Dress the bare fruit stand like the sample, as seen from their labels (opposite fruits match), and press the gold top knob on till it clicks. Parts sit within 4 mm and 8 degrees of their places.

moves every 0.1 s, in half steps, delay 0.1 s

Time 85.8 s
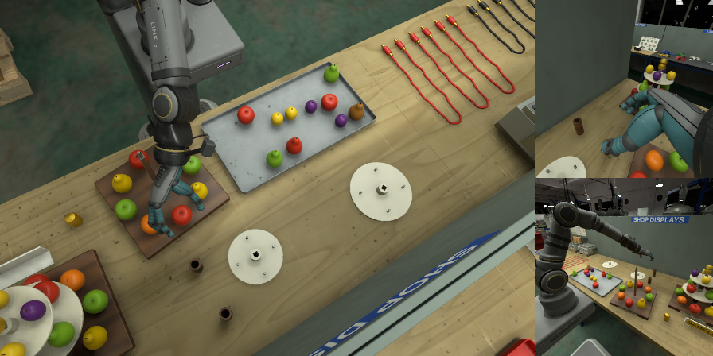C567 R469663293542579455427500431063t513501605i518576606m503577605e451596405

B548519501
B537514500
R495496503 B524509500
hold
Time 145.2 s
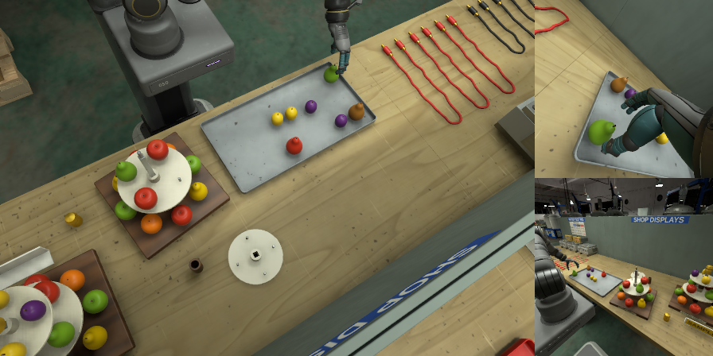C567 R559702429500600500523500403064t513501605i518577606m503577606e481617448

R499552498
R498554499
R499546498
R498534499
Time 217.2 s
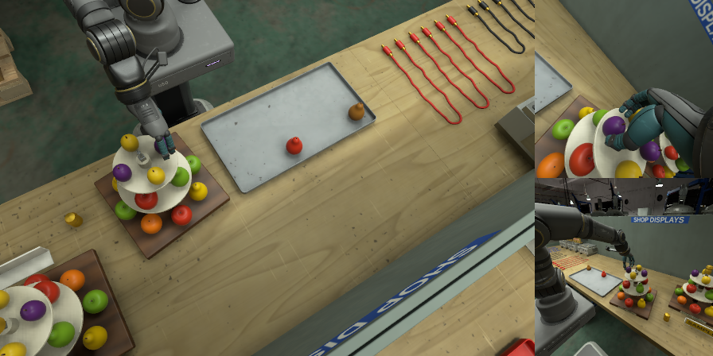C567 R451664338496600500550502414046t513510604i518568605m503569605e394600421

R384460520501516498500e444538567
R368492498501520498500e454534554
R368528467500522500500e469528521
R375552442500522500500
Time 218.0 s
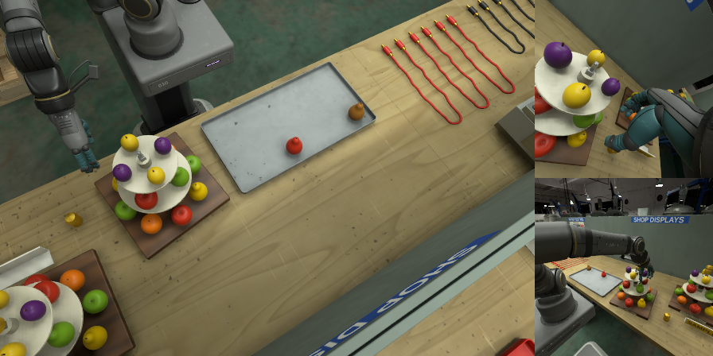C567 R413669328498600501530502405047t513510604i518569605m503570605e382609427

R405588417498522499500
R409596423498522499500
R420608430498522499500
R434616440498522499500
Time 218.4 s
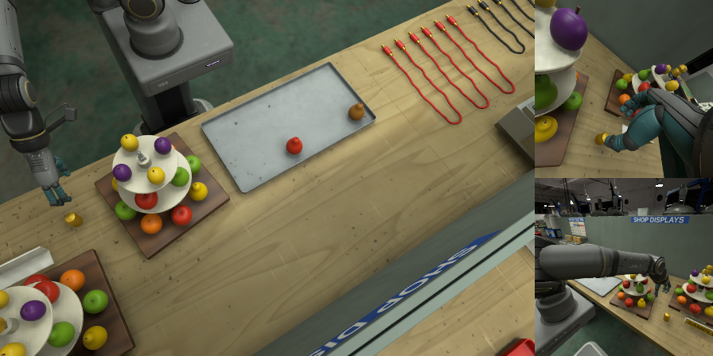C567 R397684315500600501518501402047t513510604i517569605m503570605e379616416

R454616458498520501500
R474602474498516501500
R489568489
R497534495
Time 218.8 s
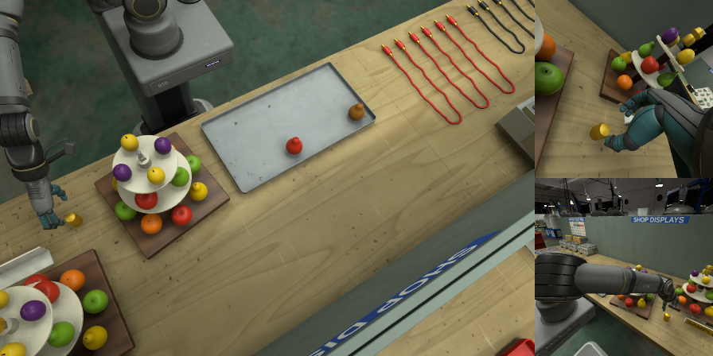C567 R389702308500600501507501400047t513510604i517569605m503570605e378624406

hold
hold
hold
hold
hold
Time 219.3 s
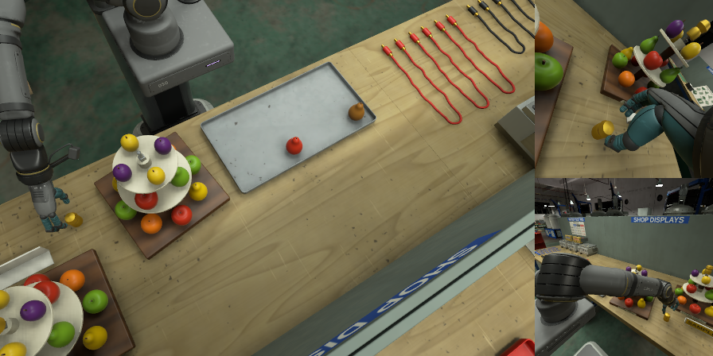C567 R388705308500600500506500400047t513510604i517569605m503570605e378625404

R501518498
R501538498
R501556498501500498500
R501558498
R500548500
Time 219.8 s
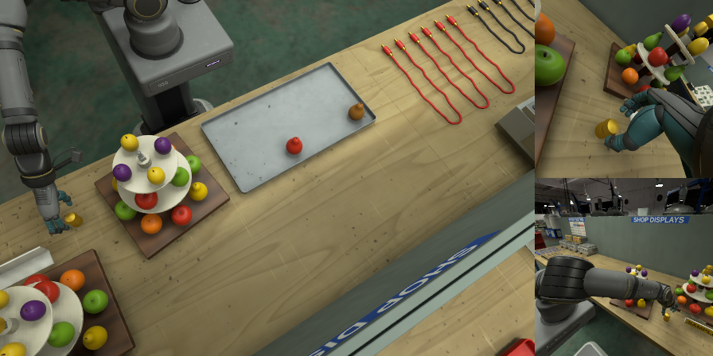C567 R388710307500600500506500400047t513510604i517569605m503570605e378627403

R502534501
R500520500
hold
hold
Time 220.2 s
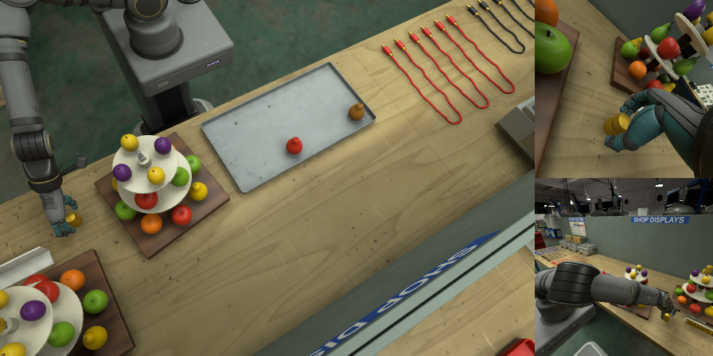C567 R388716307501600500506500400047t513510604i517569605m503570605e378630400

hold
Rt500503500i500497500m500497500
R502500501t500509500i500492500m500492500
Rt500512500i500488500m500488500
Rt500511500i500488500m500488500
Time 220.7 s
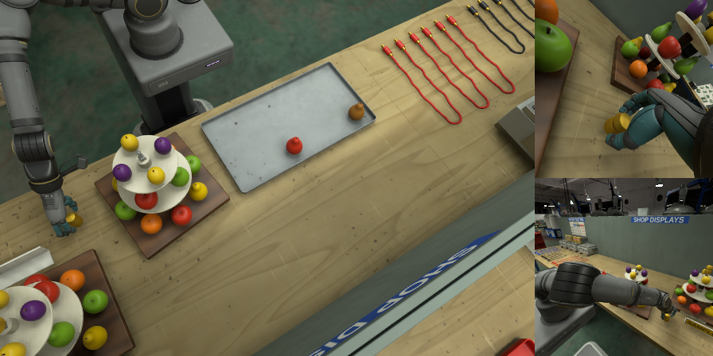C567 R388717307501600500506500400037t513514604i517564605m503565605e378630400

Rt500510500i500487500m500488500
R501500498t500499499i500498499m500496500
Rt501511497i500494498m500499499
R500496500t502524492i499488495m500497497
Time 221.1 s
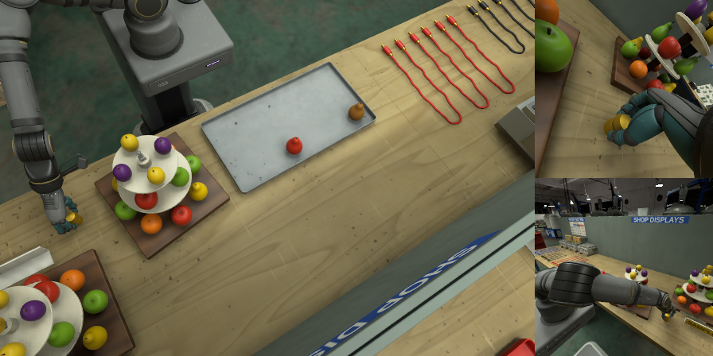C567 R388717307501600500506500400026t513517605i518556606m503556606e378630400

R502468501t503531489i499483494m500494497
R504432501t503528490m501492497
R519392507500502500500t503528490i500480493m501490497
R536368514
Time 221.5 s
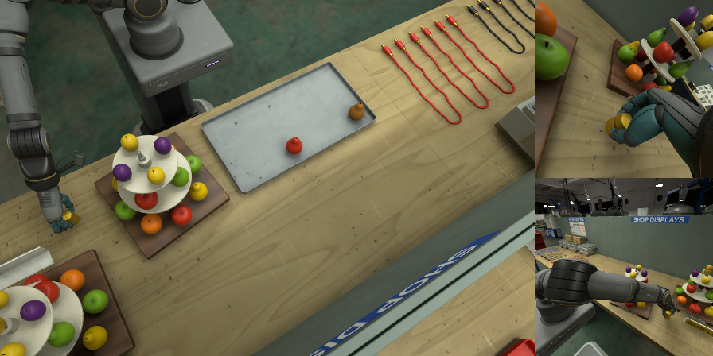C567 R389711308501600500506500400023t513521604i517557605m503557605e378628402

R554356521500502500500m500490496
R564354524500502500500
R569354528
R571354528502502501500
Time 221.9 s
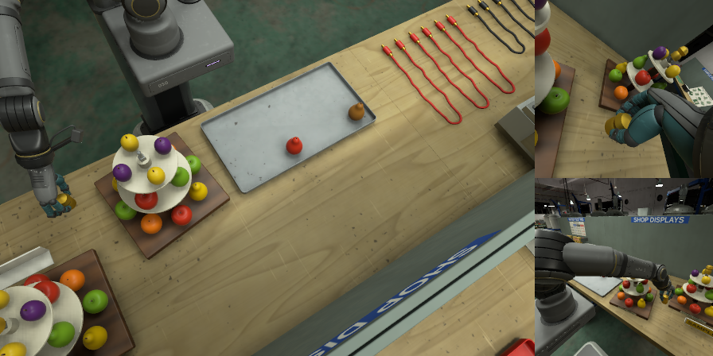C567 R397687311500600499505499400022t512521604i520555605m503557605e382615409

R577358530502502501500
R585362532e546446544
R598374537500502500500t505529489e548450543
R610390543500504500500e551454539
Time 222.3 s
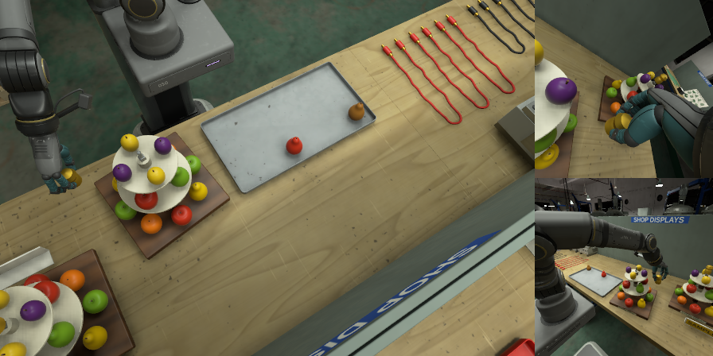C567 R410663316500600500504500400022t512521604i520555605m503557605e390604417

R625422549
R634456554
R623494549502502499500
R601518540
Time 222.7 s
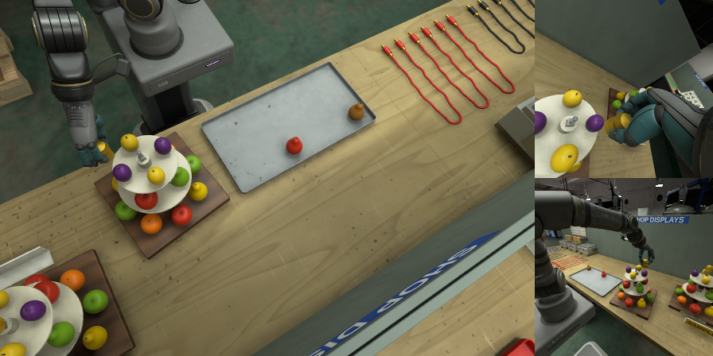C567 R430650325499600499502499400022t513521604i520555605m503557605e399596424

R562522523
R530514510
hold
hold
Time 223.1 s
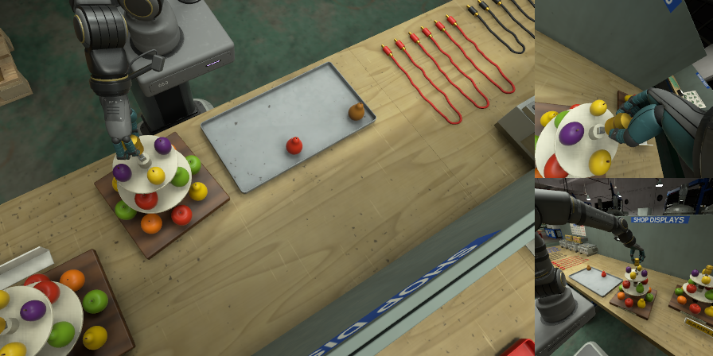C567 R441653329500600500501500400022t513521604i520555605m503557605e406593425

hold
R501504498501500498500
R501508498501500496500t506529489
R500512500
R500512500
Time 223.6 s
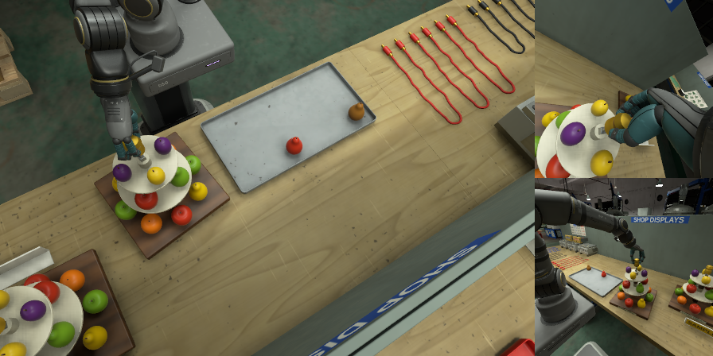C567 R441654329501600500501500400023t514521604i520555605m503556605e406593425

R500512500
R501512498
hold
hold
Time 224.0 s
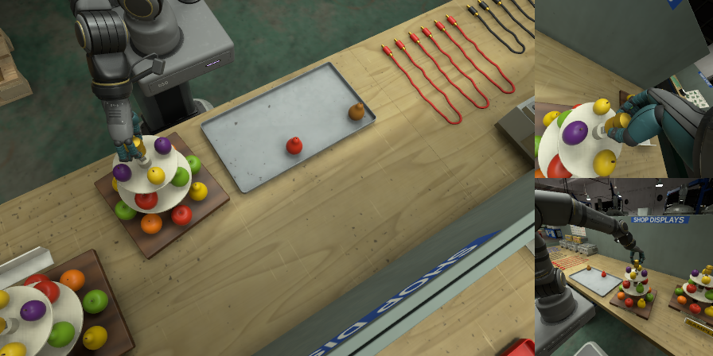C567 R441656329502600500501500400022t515521604i520555605m503556604e406593425

R500504500t502529488i497480492m501492497
hold
Rt501522493i497485495m501494499
hold
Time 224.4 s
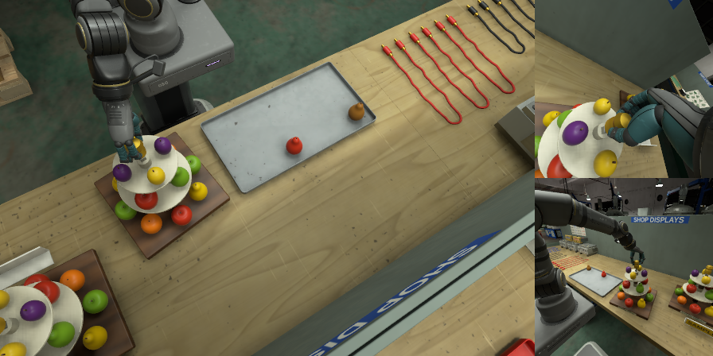C567 R441657329502600500501500400022t515521604i519556605m504556604e406593425

R500504500t502526490i498482493m500492497
R500512500t502527490i499480493m500491497e497502497
R500520500t502528488i499480492
R500526500t502528489m501491497
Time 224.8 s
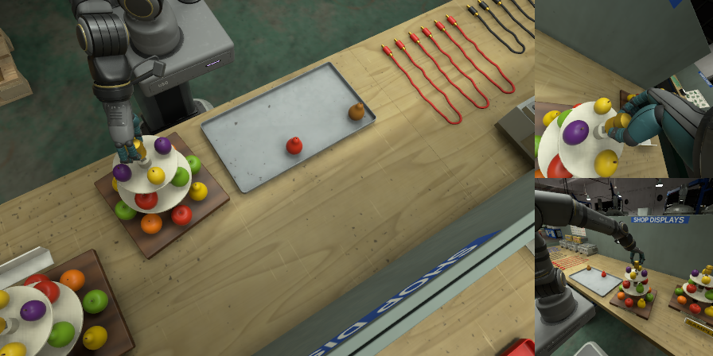C567 R441658329502600500501500400023t515521604i517557605m503556605e406593425

R500528500
R499532502
R500534500
R499532502
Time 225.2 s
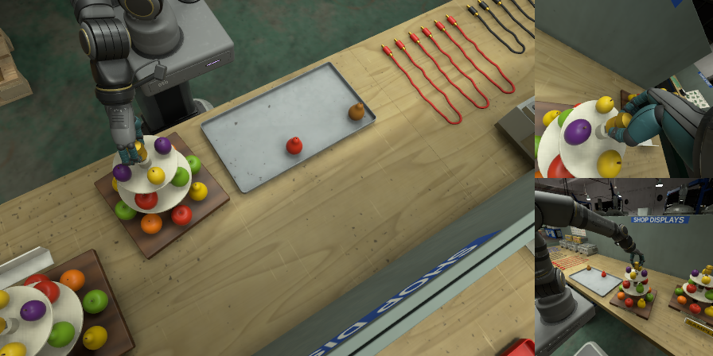C567 R441660329502600499501499400022t515522604i516556605m503556604e407593424

R501500496500500500500
hold
hold
hold
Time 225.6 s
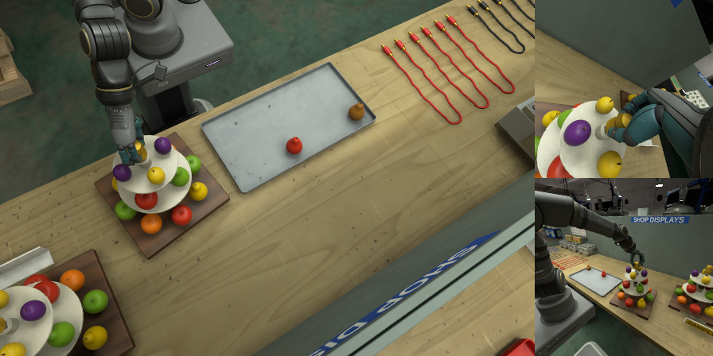C567 R441660328502600499501499400022t515521604i515556604m504556605e407593424

hold
R501498498
R501494498
R501492498
R501490498
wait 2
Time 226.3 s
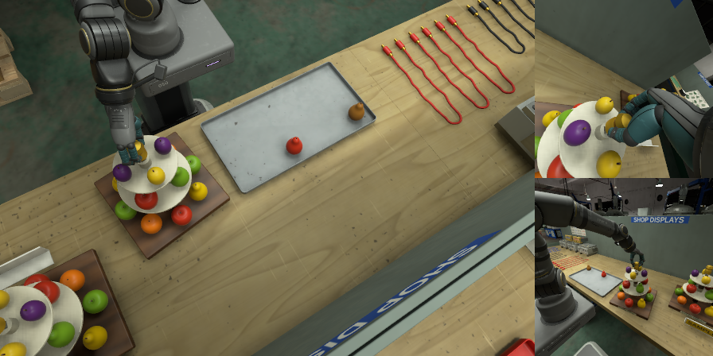C567 R441659328502600499501499400022t515521604i515556605m504556605e407593425

hold
Re508496500
Re529488508
Re549482511
Re558482514
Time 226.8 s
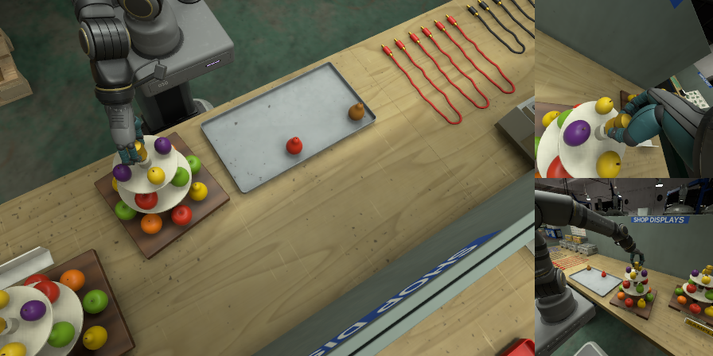C567 R441659328502600499501499400022t515521604i515556605m504556605e409592425

Re557486512
Re551490510
Re543492508
Re536494506
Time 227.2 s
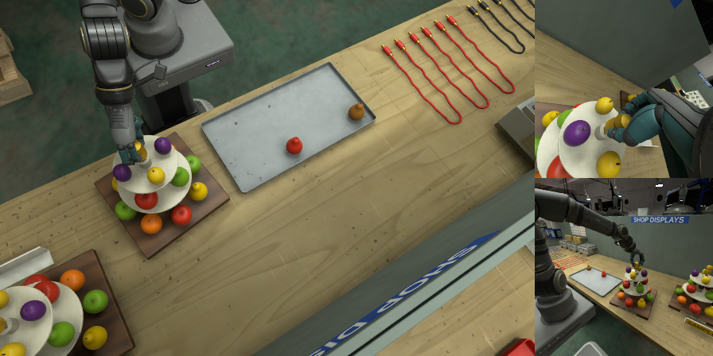C567 R441659328502600499501499400022t515521604i515556605m504556605e418589427

hold
Re524498503
hold
Rt500523492i501485495m500493497e522500504
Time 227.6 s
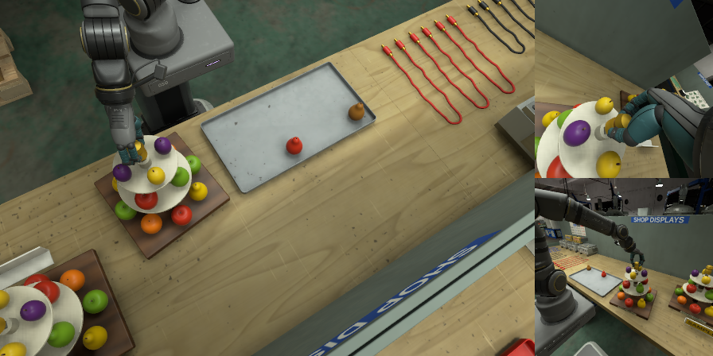C567 R441659328502600499502499400022t515521604i515556605m504556605e423588428

Rt500509498i501494499m500497499
R501494498t500499500i500501500m500501500
Rt500499500i499501500
Rt500499500i499502500m500502500
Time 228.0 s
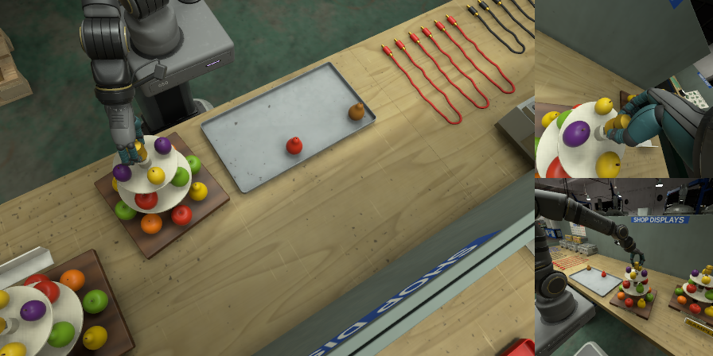C567 R441659328502600499501499400026t515518605i516556605m503557605e426588429

R498500499502500501500t500499500i499503500m500503500
Rt500496499i500505500m500505500
Rt498490499i501511500m500510500
Rt498487500i502515501m500514500
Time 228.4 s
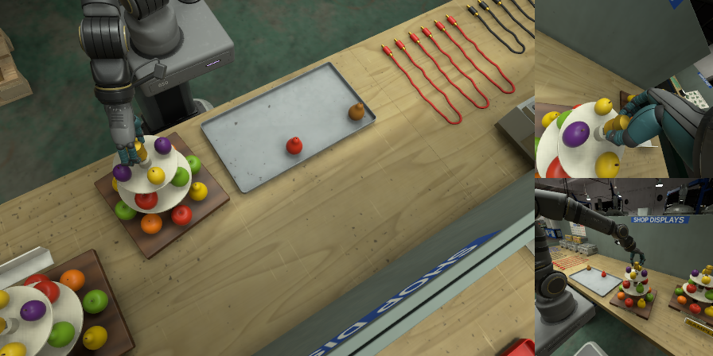C567 R441659328502600499501499400033t515516604i515561605m503561605e426588429

Rt498488500i502514500m500514500
R500498500i502508500
R500480500t499497500
R499456502
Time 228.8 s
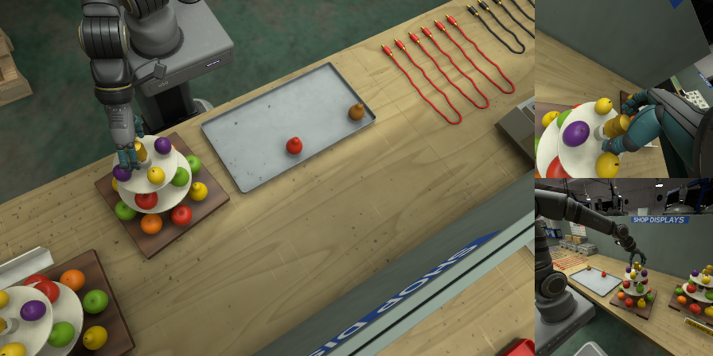C567 R441659328502600500501500400060t513503604i517576605m503576605e426588429

R495436524
R491430554
R490438587
R488450611
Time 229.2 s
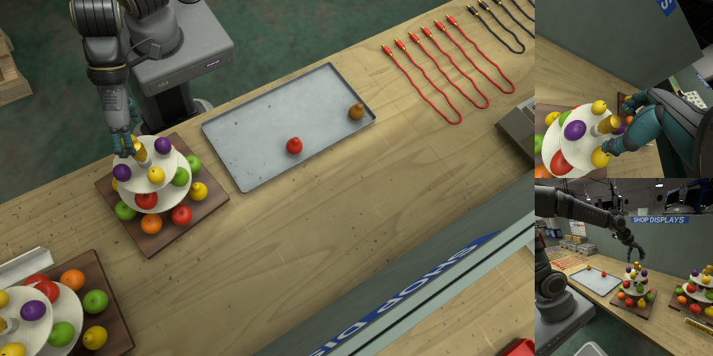C567 R440649333502600499502499400061t513502605i518576605m503576605e422588434

R487462621
R487470623
R488486609
R490504589
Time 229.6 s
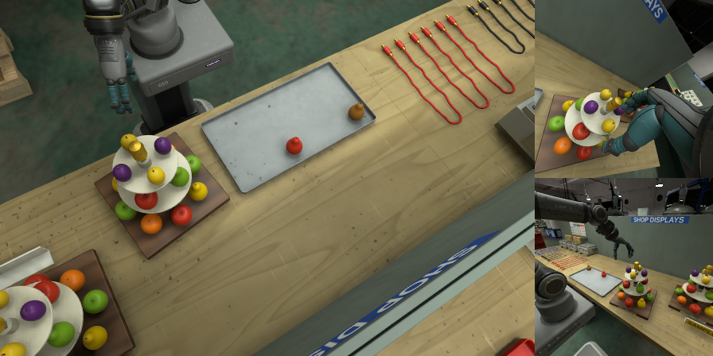C567 R438642353502600499501498400061t513502605i518576605m503576605e411594452

R493512556
hold
R500504506
hold
